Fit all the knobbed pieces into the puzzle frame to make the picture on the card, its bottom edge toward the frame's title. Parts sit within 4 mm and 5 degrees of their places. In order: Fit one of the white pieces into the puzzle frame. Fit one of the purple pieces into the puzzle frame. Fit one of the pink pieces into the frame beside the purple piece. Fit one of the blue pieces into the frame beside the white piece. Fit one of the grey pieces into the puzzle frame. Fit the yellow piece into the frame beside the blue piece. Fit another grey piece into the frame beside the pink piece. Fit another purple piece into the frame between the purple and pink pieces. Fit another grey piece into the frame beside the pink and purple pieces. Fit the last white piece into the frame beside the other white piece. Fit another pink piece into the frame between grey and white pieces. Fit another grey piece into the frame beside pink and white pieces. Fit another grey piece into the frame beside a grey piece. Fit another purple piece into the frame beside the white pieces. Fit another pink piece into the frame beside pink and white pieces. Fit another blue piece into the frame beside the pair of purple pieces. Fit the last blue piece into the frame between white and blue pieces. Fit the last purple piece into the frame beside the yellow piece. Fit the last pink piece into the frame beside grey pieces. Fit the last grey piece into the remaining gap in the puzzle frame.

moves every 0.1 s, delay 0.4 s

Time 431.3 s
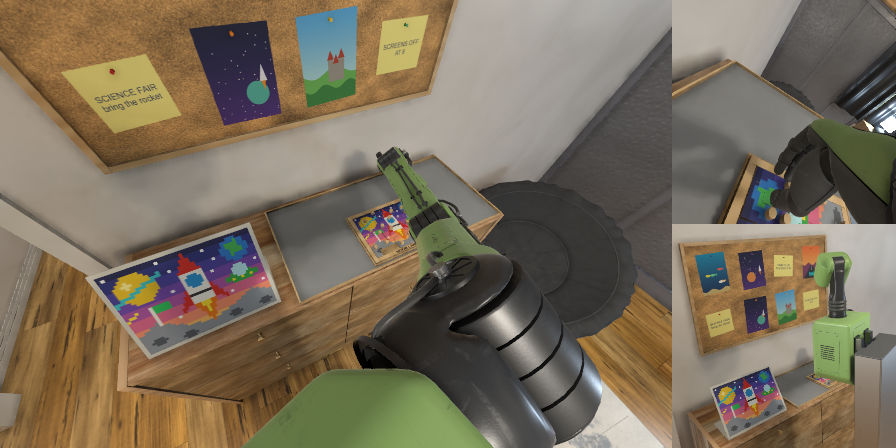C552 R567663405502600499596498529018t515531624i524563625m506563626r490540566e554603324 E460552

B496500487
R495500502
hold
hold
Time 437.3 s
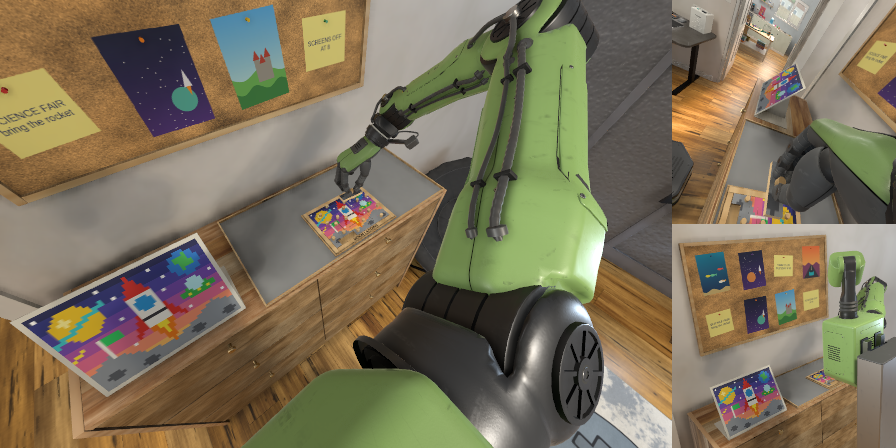C552 R512618369498600492406495465005t515537624i523557625m506557625r490541563e560526336 E460552

R499503500
R499508500e499508500
R500514500e499514500
R500520500e499519500
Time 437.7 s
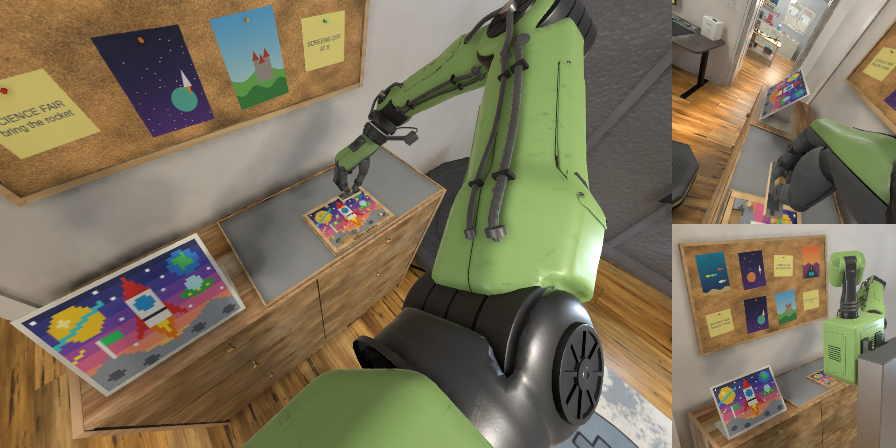C552 R511617368498600491407494463005t515537624i523557625m506557625r490541563e559525336 E460552

R500526500e500523501
R500529500e499525501
R499527500e499524501
R499524500e499522500
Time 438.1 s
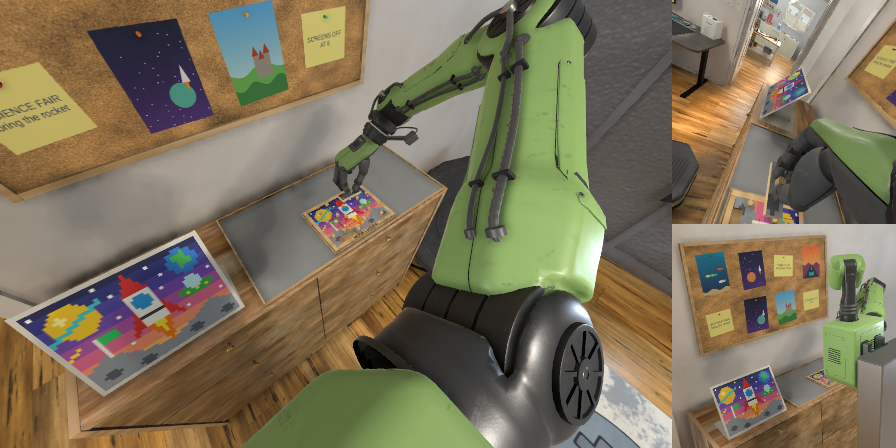C552 R511617368498600491407495463005t515537624i523557625m506557625r490541563e559525336 E460552

R499523501e499522500
R499522501e500522500
R499523501e500522500
R499523501e500522500
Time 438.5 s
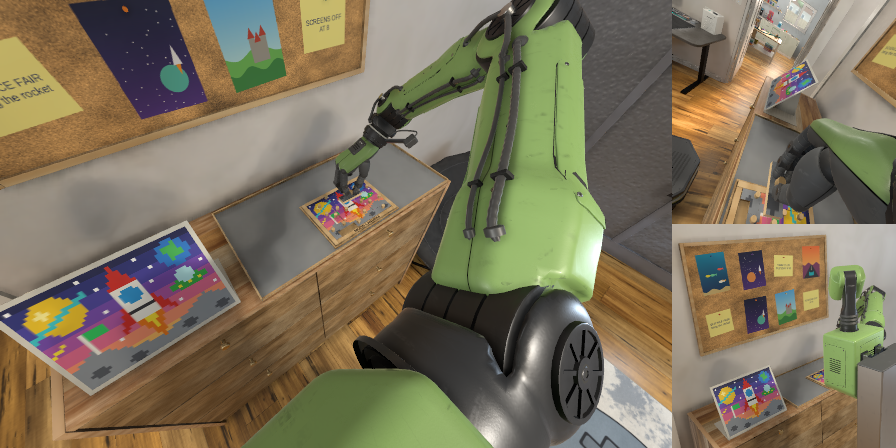C552 R511618368498600491407495463005t515537624i523557625m506557625r490541563e559526336 E460552

R499523500e499522500
R499524500e499522500
R499524501e499522500
R499523501e500523500
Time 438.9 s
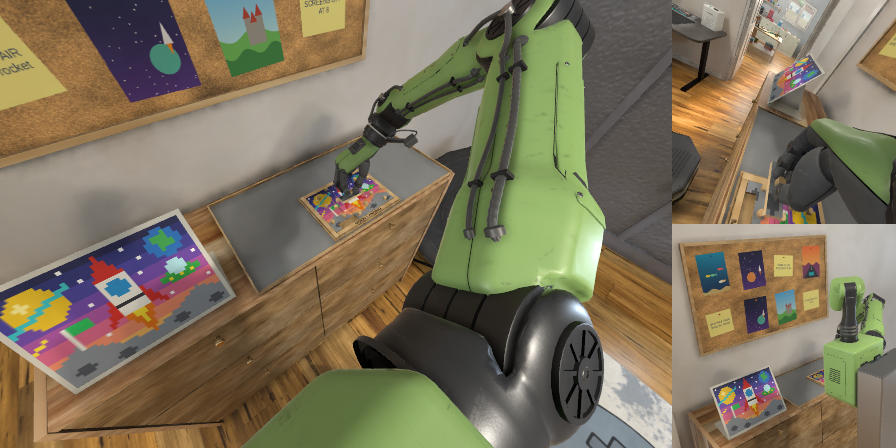C552 R511618368498600491407495463005t515537624i523557625m506557625r490541563e559526336 E460552

R499522501e500522500
R499518500e500521500
R500512500e500516500
R500506500e500508500
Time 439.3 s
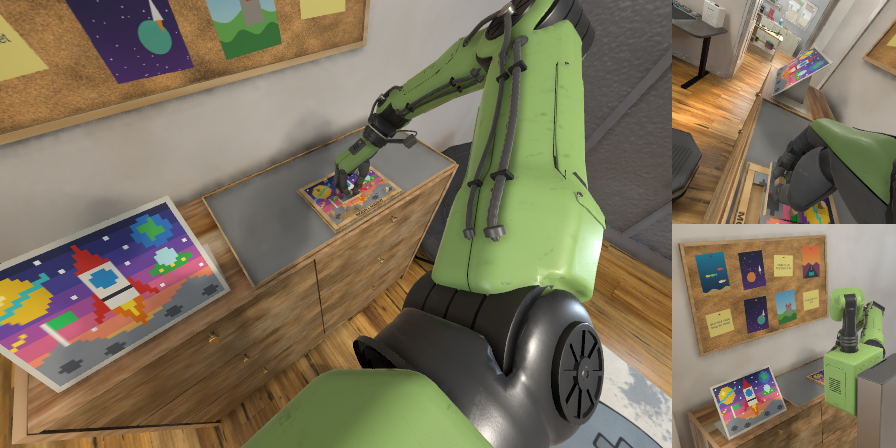C552 R511618368498600491407495463005t515537624i523557625m506557625r490541563e559526336 E460552

hold
hold
R500505499500500499500
R500510498501500498500
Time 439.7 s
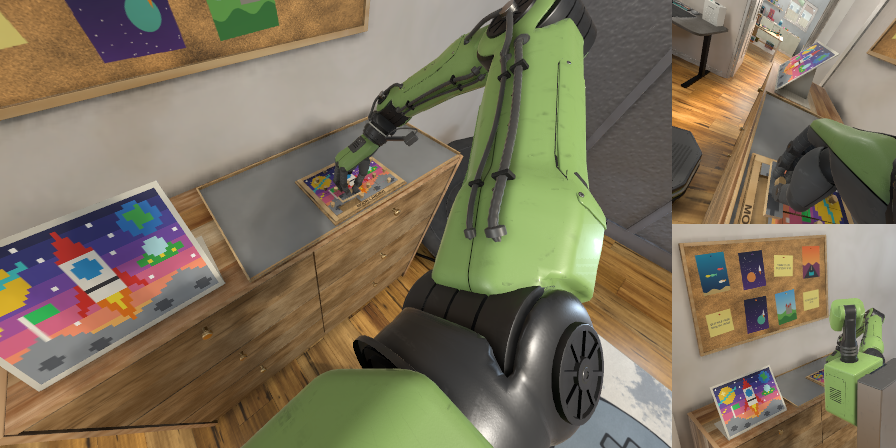C552 R511617368498600491407494463005t515537624i523557625m506557625r490541563e559525336 E460552

R500513498502500498500
R500514499503500498500
R500512499503500498500
R499508499
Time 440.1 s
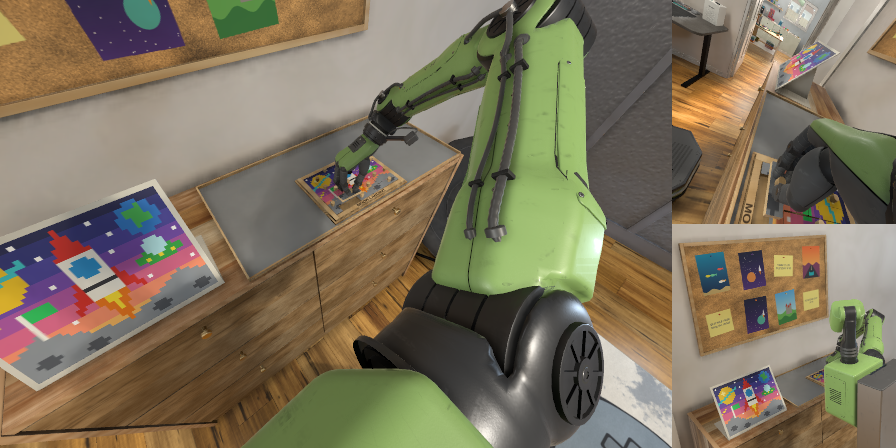C552 R511617368498600491407495463005t515537624i523557625m506557625r490541563e559526336 E460552

R499504499502500500500
hold
R500500500500500500500
hold
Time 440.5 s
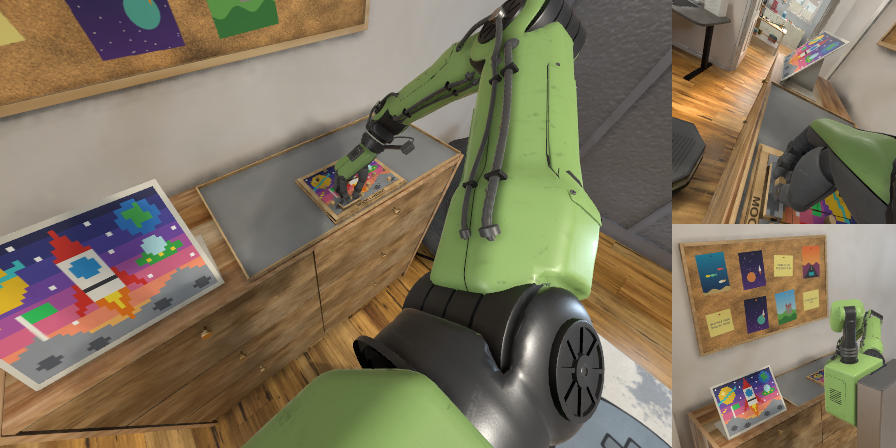C552 R511623368501600494407499463005t515537624i523557625m506557625r490541563e558527337 E460552

hold
R500500500500499500500
hold
R500502499
R500505499501500500500
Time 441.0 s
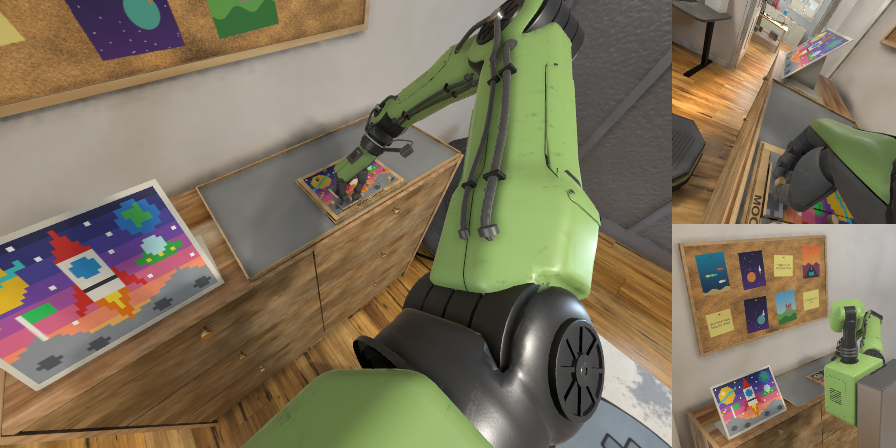C552 R511624368501600495407500463005t515537624i523557625m506557625r490541563e557527337 E460552

R500505499
R500504500501500499500
R500503500501500499500
R499503500501500499500
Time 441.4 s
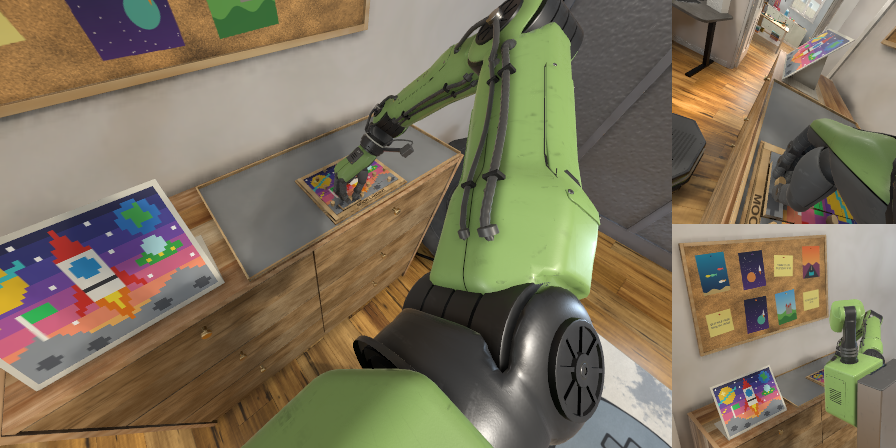C552 R511624368502600496408500462005t515537624i523557625m506557625r490541563e557527337 E460552

hold
hold
hold
Rt500501500i500499500
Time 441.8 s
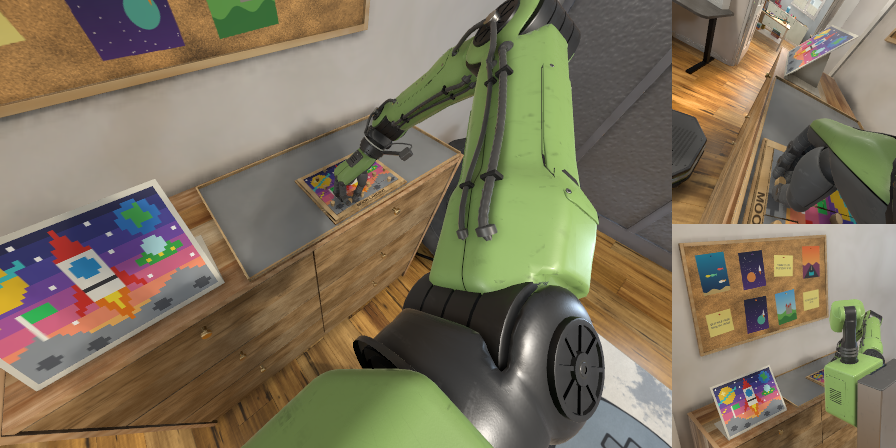C552 R511626368502600497408501462005t515537624i523557625m506557625r490541563e557527337 E460552

Rt501500500i500499500m500499500
Rt500498500i500502500m500502500
Rt500497500i500503500m500503500
Ri500503500m500503500
Ri500502500m500503500r500500501
R500500500r500499502
hold
Rr500499502
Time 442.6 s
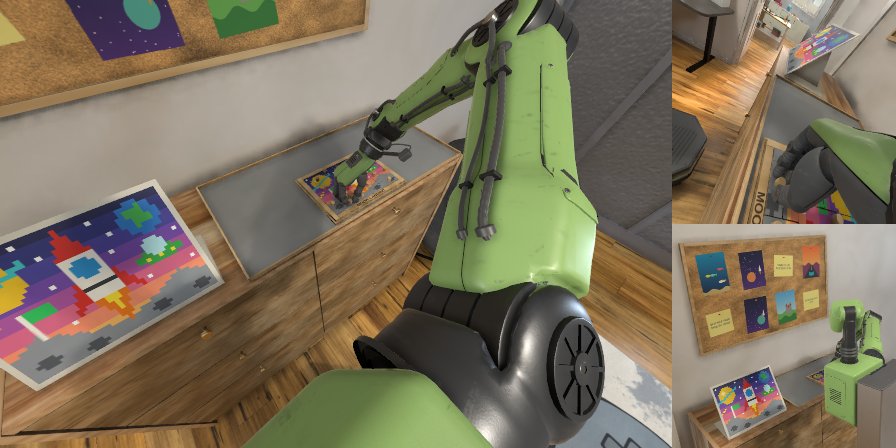C552 R511626368503600498408502462009t515534624i523559626m506558625r490541563e557527337 E460552

hold
R500493500498500501500r500500501
R500480501495500503500
R491472499495502503500t500497500i500503500m500502500
R475472494499506501500
R460471489502509500500t500493500i500507500m500507500
